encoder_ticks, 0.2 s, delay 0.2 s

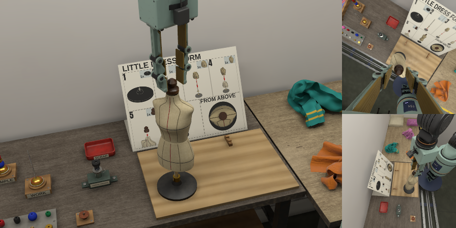R joints -5 14 114 0 53 -161, 627 49 405, 0 0 -100, -25 -97 0, 48. Torso joints 145. Camera -20 799 1009, 53 -61 -59, -77 -63 -4
1996,2204,3342,2050,2645,216,48,145

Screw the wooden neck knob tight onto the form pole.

1996,2204,3344,2051,2644,121,8,145
